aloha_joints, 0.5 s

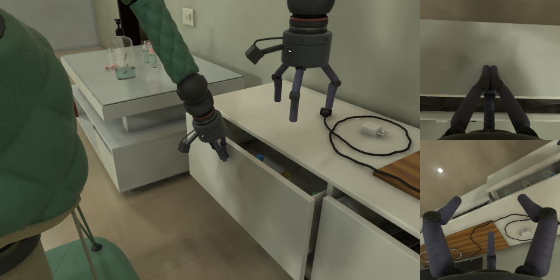R joints 5 50 12 89 -38 33 28, 559 -192 380, 0 0 -100, 0 100 0, 102. L joints 7 73 45 43 -113 15 124, 591 93 135, 37 -3 -93, -38 91 -19, 2. Torso joints 41. Camera 74 -585 631, 51 73 -46, 81 -58 -3
[0.117, 1.275, 0.793, 0.747, -1.967, 0.263, 2.169, 0.02, 0.095, 0.866, 0.210, 1.552, -0.671, 0.582, 0.484, 1.00, 0.041]

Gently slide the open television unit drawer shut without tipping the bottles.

[0.106, 1.383, 0.601, 0.792, -1.830, 0.253, 2.037, 0.00, 0.095, 0.867, 0.210, 1.551, -0.669, 0.583, 0.482, 1.00, 0.041]
